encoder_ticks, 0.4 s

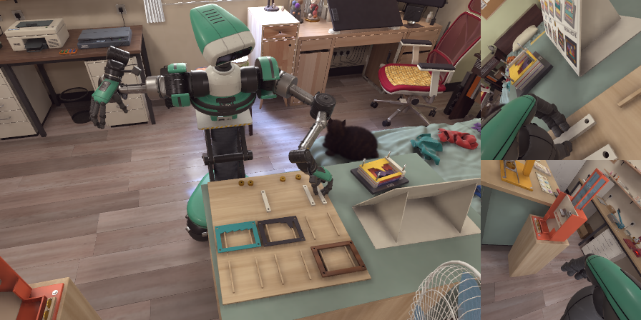R joints 135 102 -74 128 -100 116 -126, 327 -449 309, 0 0 -100, 76 -65 0, 96, tips 15 -12 123, 21 106 124, 4 106 125, -13 107 122, -28 104 102. L joints 90 43 -85 83 53 -110 125, 580 312 24, 0 0 -100, -1 -100 0, 12, tips 15 -35 124, 23 -62 125, 6 -61 125, -10 -40 62, -21 -40 55. Torso joints 191. Base. Camera 1336 -154 925, -74 13 -66, 18 98 0
3581,3203,1210,3500,905,3365,613,96,15,-12,123,21,106,124,4,106,125,-13,107,122,-28,104,102,3073,2534,1079,2997,2647,801,3476,12,15,-35,124,23,-62,125,6,-61,125,-10,-40,62,-21,-40,55,191,0,0,2048

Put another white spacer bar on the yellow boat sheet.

3581,3203,1211,3500,905,3365,613,96,15,-12,123,21,106,124,4,106,125,-13,107,122,-28,104,102,3084,2537,1086,3003,2651,785,3468,0,16,-46,121,23,-58,124,6,-55,123,-10,-41,58,-21,-40,53,191,0,0,2048
